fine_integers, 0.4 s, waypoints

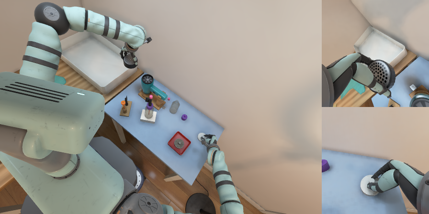R 562 -309 23, 17 55 -82, 95 -30 0, 5, tips 13 26 105, 13 50 106, 5 36 62. L 548 273 244, 0 -17 -99, 1 -99 17, 75, tips 12 8 104, 17 -81 107, 3 -79 106. Base. Camera 128 -180 835, 45 21 -87, 61 -78 13
56172,-30932,2267,-21757,-15965,-6828,481,1280,2592,10473,1332,5023,10618,548,3644,6187,54783,27318,24359,29694,121,-26,7505,1249,790,10404,1692,-8097,10667,333,-7852,10620,0,0,0

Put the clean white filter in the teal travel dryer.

56195,-30953,2404,-21759,-15967,-6822,46,1388,4000,9976,1519,3832,10076,548,3644,5887,54805,27298,24353,29680,120,-33,6038,1335,-2020,10706,1628,-6841,10870,374,-6651,10571,7,-4,1
